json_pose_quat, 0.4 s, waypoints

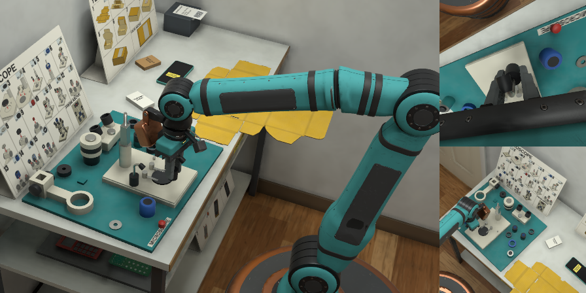R 480 -3 105, 0 1 -100, 36 93 1, 25. Camera 249 1182 1158, 8 -78 -62, -98 -18 10
{"arm": {"position": [0.480, -0.003, 0.105], "rotation": [0.001, 0.183, 0.983, 0.006], "gripper": 0.025}}

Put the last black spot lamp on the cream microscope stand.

{"arm": {"position": [0.492, -0.094, 0.099], "rotation": [0.001, 0.182, 0.983, 0.001], "gripper": 0.000}}
